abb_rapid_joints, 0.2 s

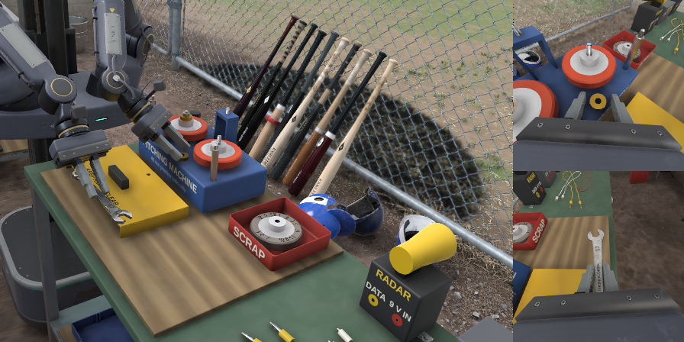R joints -1 46 11 92 71 -20 90, 675 -120 128, 74 11 -66, 14 -99 0, 17. L joints -49 57 -31 99 -69 44 -54, 567 124 119, 58 54 -61, 68 -73 0, 46. Torso joints 437. Base. Camera 1578 -410 736, -69 53 -50, 55 83 11
T_ROB_R: MoveAbsJ [-0.8,45.9,10.8,92.2,70.5,-19.6,89.8], vmax, fine, tool0;
T_ROB_R: g_MoveTo 17.0;
T_ROB_L: MoveAbsJ [-49.1,56.5,-31.3,98.6,-69.3,44.2,-53.6], vmax, fine, tool0;
T_ROB_L: g_MoveTo 46.4;
Set_torso [436.7];
Set_base [0.0,0.0,0.0];

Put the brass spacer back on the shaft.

T_ROB_R: MoveAbsJ [-0.8,45.8,10.8,92.2,70.4,-19.7,89.9], vmax, fine, tool0;
T_ROB_R: g_MoveTo 0.1;
T_ROB_L: MoveAbsJ [-48.8,57.3,-31.6,98.6,-69.8,43.4,-52.8], vmax, fine, tool0;
